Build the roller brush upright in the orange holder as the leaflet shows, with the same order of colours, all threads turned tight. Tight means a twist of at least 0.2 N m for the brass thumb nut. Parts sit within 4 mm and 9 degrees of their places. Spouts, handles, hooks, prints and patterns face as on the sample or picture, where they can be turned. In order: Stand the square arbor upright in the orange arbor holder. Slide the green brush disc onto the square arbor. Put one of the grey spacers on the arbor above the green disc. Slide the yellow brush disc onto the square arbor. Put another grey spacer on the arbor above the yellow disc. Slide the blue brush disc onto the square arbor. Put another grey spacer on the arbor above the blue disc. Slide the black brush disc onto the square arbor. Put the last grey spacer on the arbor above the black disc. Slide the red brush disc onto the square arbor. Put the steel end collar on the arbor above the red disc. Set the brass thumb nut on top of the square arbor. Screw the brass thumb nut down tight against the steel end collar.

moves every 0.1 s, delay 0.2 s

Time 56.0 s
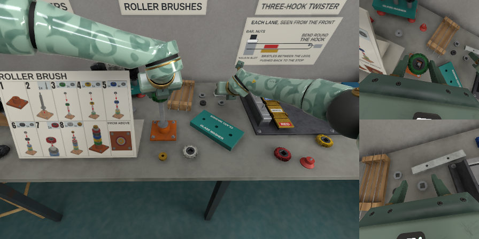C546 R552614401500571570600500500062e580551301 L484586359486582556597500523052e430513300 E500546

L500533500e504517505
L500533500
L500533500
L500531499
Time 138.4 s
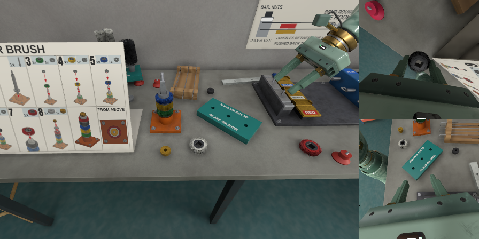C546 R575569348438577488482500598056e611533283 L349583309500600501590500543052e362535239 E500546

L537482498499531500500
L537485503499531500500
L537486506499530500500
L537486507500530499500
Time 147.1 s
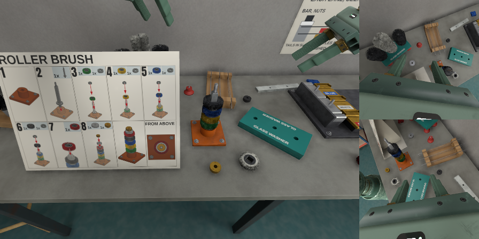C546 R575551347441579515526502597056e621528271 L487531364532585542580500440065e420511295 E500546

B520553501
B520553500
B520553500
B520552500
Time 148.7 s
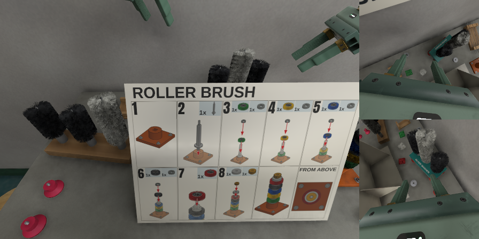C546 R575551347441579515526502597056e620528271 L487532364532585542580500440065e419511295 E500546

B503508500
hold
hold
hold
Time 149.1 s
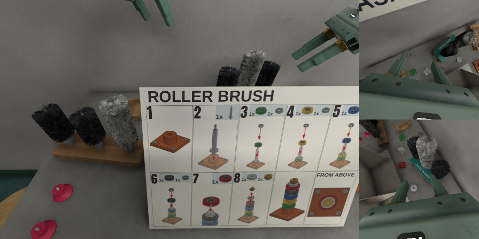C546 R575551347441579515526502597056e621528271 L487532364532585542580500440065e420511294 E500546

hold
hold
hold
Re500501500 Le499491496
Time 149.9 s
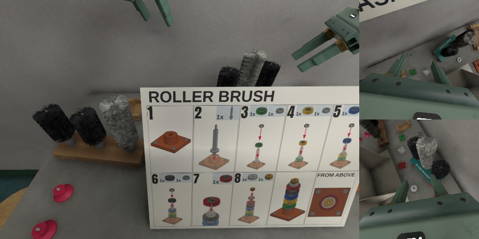C546 R575551347441579515526502597056e621528271 L488532364531585542580500440065e420508293 E500546

Le503482490
hold
hold
hold
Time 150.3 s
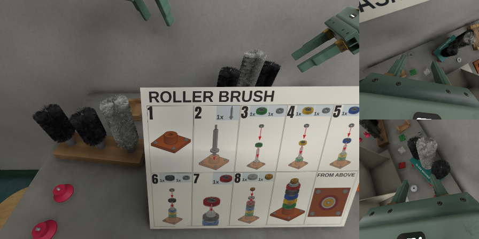C546 R575551347441579515526502597056e621529271 L487532364531585542580500440065e421499289 E500546

L500499499
hold
L500502500
L500511503
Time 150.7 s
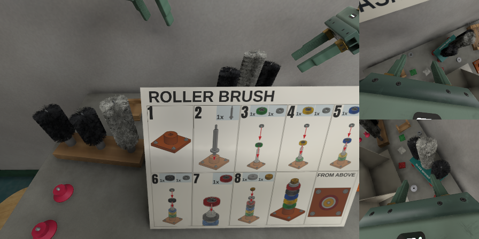C546 R575551347441579515526502597056e621528271 L487532364531585542580500440065e421499289 E500546

L500521506
L501533509
L501541512
L501545513
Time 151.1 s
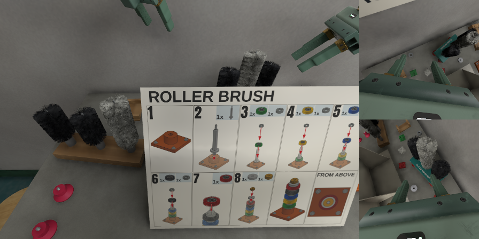C546 R575551347441579515526502597056e621528271 L488536365531585542580500440065e421501290 E500546

L501545513
L501545513
L501545514e506522509
L501545514
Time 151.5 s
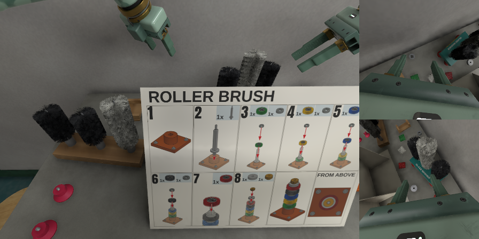C546 R575551347441579515526502597056e621528271 L488556371532585542580500440065e421511295 E500546

L501544513501500500500
L501544512
L501539511
L500528508
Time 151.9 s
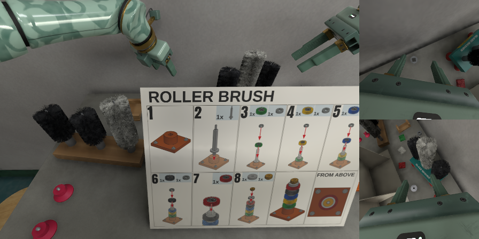C546 R575551347441579515526502597056e621528271 L489576377532585542580500440065e424522299 E500546

L500517505
L500508502
hold
L500500500
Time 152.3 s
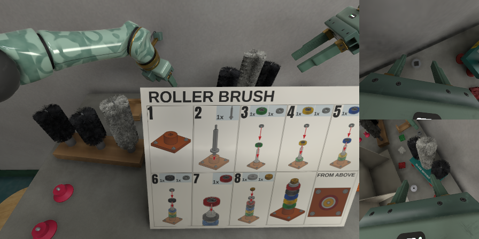C546 R575551347441579515526502597056e621528271 L489589381532585542580500440065e427531301 E500546

hold
hold
L499509499500501500486
L498520498500501500484
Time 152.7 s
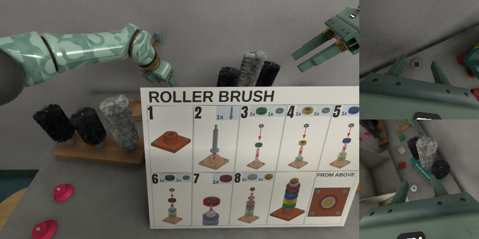C546 R575551347441579515526502597056e621528271 L489590381532585542580500440065e428531301 E500546

L498526499
L499526499
L500520499
L500513499
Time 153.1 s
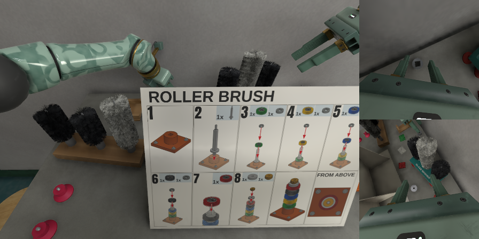C546 R575551347441579515526502597056e621528271 L489599381532585542579500439049e428537301 E500546

L500506500
hold
hold
L500499499501500500479
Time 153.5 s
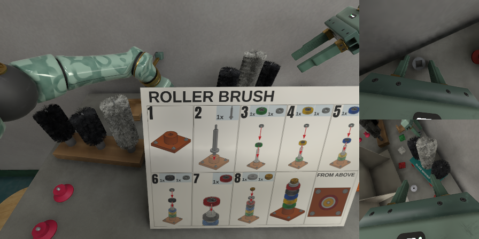C546 R575551347441579515526502597056e621528271 L489604381532585542579500439049e428539301 E500546

hold
L500499499500500500500
hold
hold
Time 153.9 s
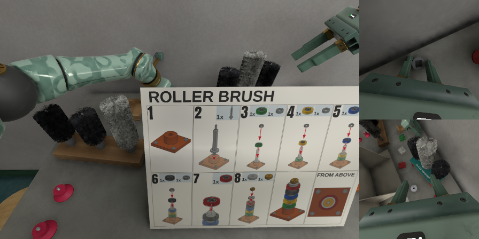C546 R575551347441579515526502597056e621528271 L489604381532585542579500439032e428539301 E500546

hold
R505492491500497500505 L500488500
R511484482500493500514 L500475499
R518476472501489500500 L501465493500499500500
R522471465501487500509 L504462486500498500500
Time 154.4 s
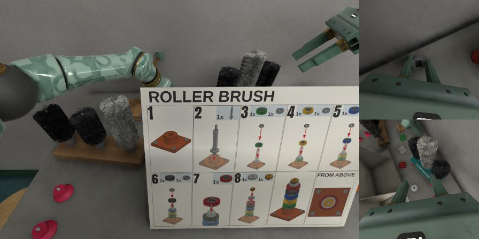C546 R576550345440579513524502597058e622528270 L489602381532585542579500439032e428538301 E500546

R525469461500486501500 L508461475500496500500
R524471458500485501504 L511461466499495500500
R522477454500486500500 L512462462499495500500
R519483451500488500500 L512462462499495500500
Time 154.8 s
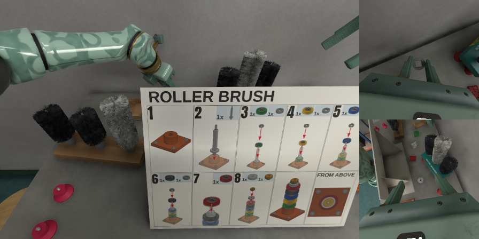C546 R585539332438578504507501600079e625524264 L491587375531584544581500442032e423527300 E500546

R516490449500491500500 L512462461499496500500
R513496449500492500500 L512462461499496500500
R509499459499494500500 L513461462499495500500e501467485
R505500473499496500500 L513461462500495500500e504467484
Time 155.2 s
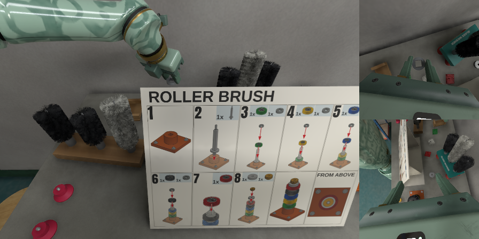C546 R593531312438578494490500599083e631523252 L496570359528585546585500448032e420512295 E500546

R503500486 L513462462500495500500e505469483
R501500494 L512462462499495500500e507471483
L513462461499495500500e508472482
L513461461499495500500e509473481
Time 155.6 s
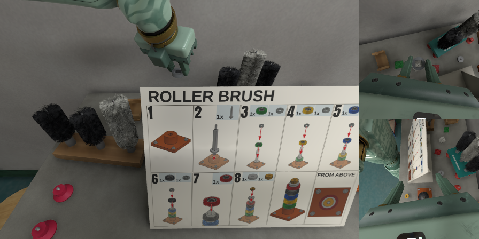C546 R596531299438578490484500599083e634526244 L501553343524584548589500455032e421498288 E500546

L512461461499495500500e510474480
R500499499 L513462462499496500500e511475479
L513462462500496500500e512480482
L512464464500495500500e511486486
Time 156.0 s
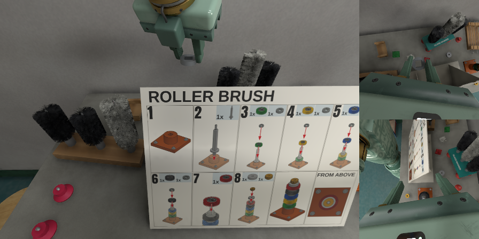C546 R596531299438578489483500599083e634526244 L506537327520585549592500462032e424486280 E500546

L509473472499496500500e510492493
L506481481499498500500e507497498
L503490490500499500500
L501496496
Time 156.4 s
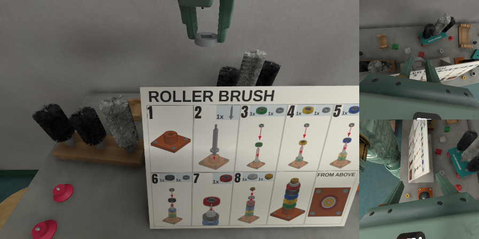C546 R596531299438578489483500599083e634526244 L510522312517585550595500468032e429479273 E500546

hold
hold
hold
B500499500
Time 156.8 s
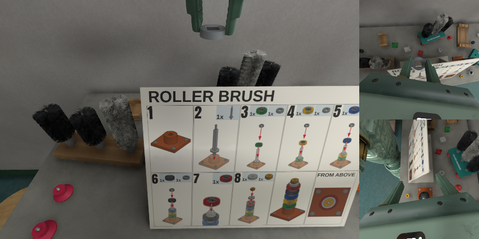C546 R596531299438578489483500599083e634526244 L511519309517585551595500469032e430479273 E500546

B499495500
B497489500
R501500499 B496483500
B495478500
B494474500
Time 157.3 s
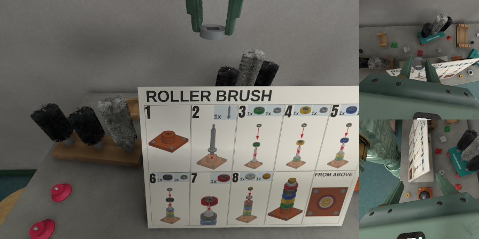C546 R596531299438578489483500599083e635526243 L511519309517585550595500469032e431479273 E500546

B493469499
B492464499
B490460500
B490458500
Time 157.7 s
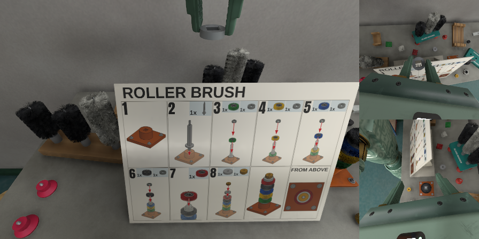C546 R596531299438578489483500599083e635526243 L511519309517585550595500469032e430479273 E500546

B489455500
B489452499
B488451499
B488450499
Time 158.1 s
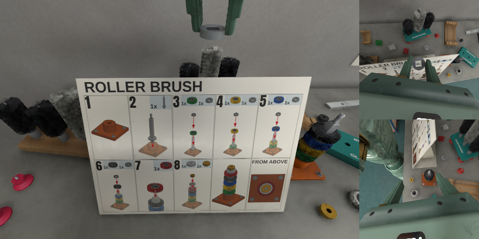C546 R596531299438578489483500599083e634526244 L511519309517585551595500469032e430479273 E500546

B488450500
B489450500
B489451500
B489453499
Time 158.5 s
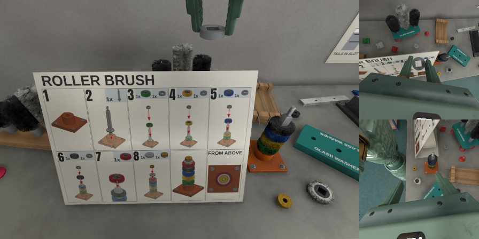C546 R596531299438578489483500599083e634526244 L511519309517585551595500469032e430479273 E500546

B489456499
B490458500
B491461500
B492466500
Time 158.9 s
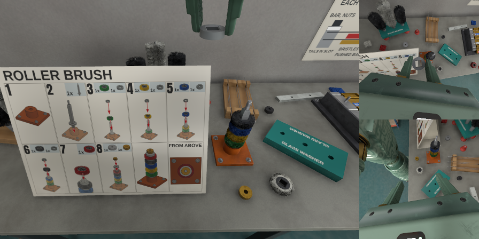C546 R596531299438578489483500599083e634526244 L511519309517585550595500469032e430479273 E500546

B493470499
B494475500
B496480500
B497485500
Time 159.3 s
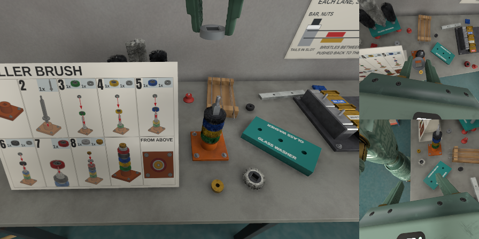C546 R596531299438578489483500599083e634526244 L511519309516585551595500469032e430479273 E500546

B498491500
hold
hold
hold
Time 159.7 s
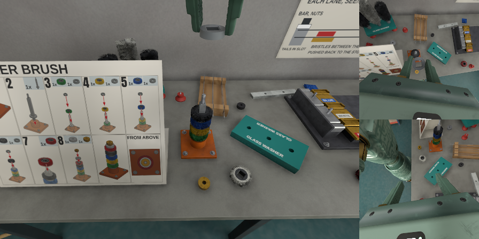C546 R596531299438578489483500599083e634526244 L511519309516585550595500469032e430479273 E500546

hold
hold
hold
hold
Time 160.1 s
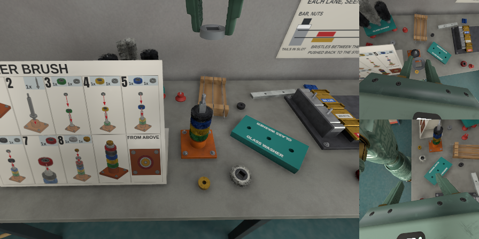C546 R596531299438578489483500599083e634526244 L511519309517585550595500469032e430479273 E500546

R504510502 L499511500
R508521505 L499524501
R513533509 L499537503
R517541511 L498546503
